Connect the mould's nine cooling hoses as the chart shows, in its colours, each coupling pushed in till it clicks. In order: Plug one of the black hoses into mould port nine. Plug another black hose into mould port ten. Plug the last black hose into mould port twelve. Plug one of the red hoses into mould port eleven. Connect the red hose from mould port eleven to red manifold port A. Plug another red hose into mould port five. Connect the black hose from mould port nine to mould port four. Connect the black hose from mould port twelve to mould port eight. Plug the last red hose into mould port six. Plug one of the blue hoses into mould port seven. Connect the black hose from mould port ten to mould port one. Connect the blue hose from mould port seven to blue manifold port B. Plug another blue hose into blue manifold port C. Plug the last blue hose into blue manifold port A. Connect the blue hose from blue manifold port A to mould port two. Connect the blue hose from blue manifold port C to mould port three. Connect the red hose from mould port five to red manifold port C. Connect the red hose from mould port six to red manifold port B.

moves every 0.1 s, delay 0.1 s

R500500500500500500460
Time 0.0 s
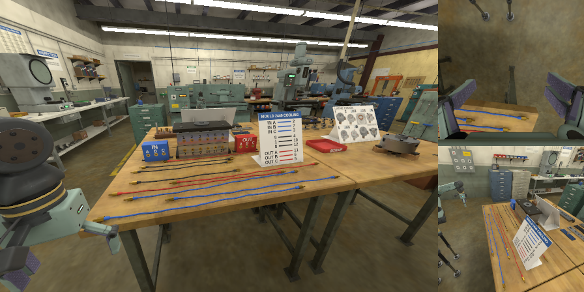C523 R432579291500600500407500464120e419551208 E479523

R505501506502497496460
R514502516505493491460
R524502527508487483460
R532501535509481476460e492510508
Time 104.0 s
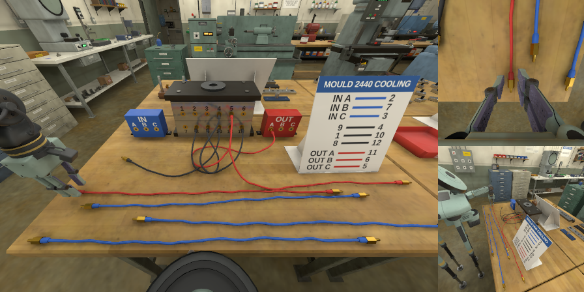C541 R395593309500600500500500400026e412554223 E486541

R500512500e500503496
R500507500
hold
hold
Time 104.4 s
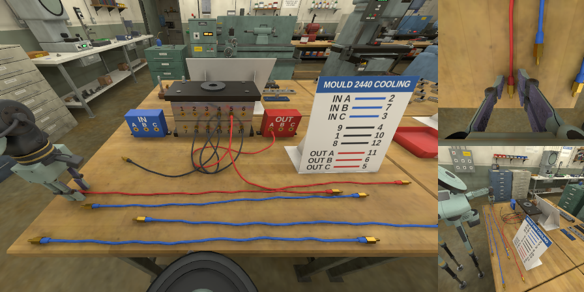C541 R395597309500600500501500400026e411556222 E486541

R500501500500500500490
R500501500500500500490
R500501500500500500490
R500501500500500500478
hold
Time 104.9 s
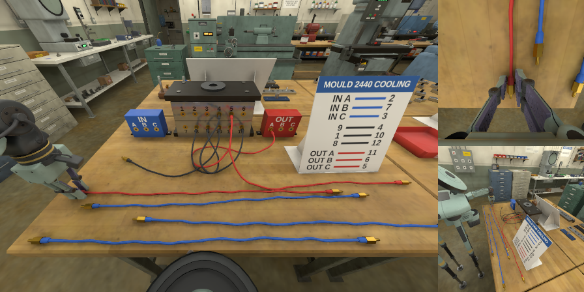C541 R395598309500600500501500400016e411556222 E486541

hold
hold
hold
hold
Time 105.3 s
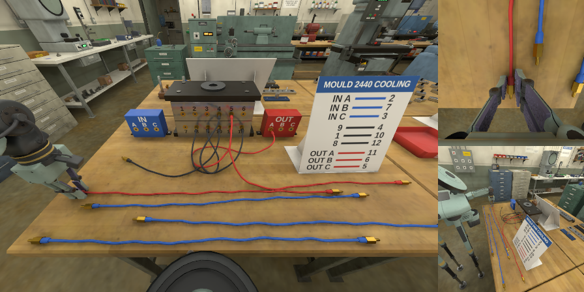C541 R395598309500600500501500400014e411556222 E486541

hold
R500488501
R501475501500501500500
R508464503500503500500
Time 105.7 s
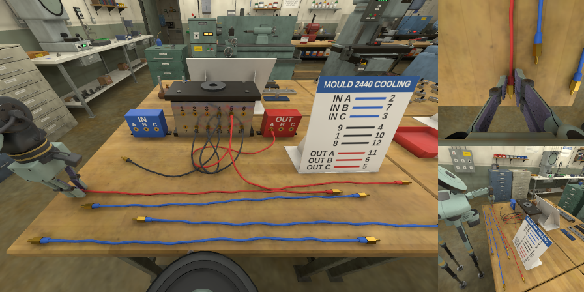C541 R395594309500600500500500400014e412556222 E486541

R517462506500506500500e505480509
R531468512500511500500e504481512
R543478517500515500500e502486516
R550488520500517500500e500491519
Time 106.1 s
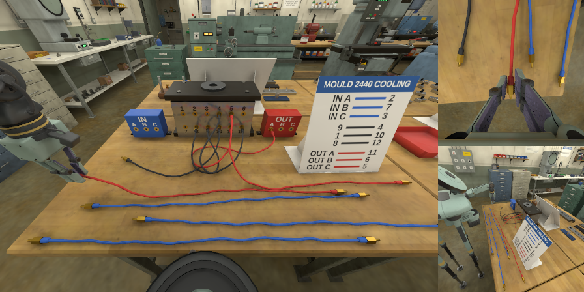C541 R405580313500600500488500401014e413548226 E486541

R550493519500517499500e499494521
R551493520500518499500e499494524
R549493519500517499500e500494526
R550494520500517499500e501493529
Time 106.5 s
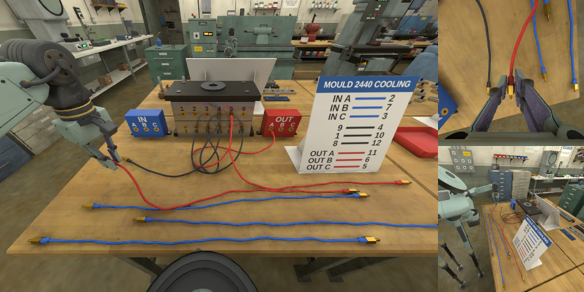C541 R426576321499600500463500407014e413545235 E486541

R551494520500517500500e502493531
R551494520500518500500e504492534
R550494519500518499500e506492535
R550493519500517499500e508492537
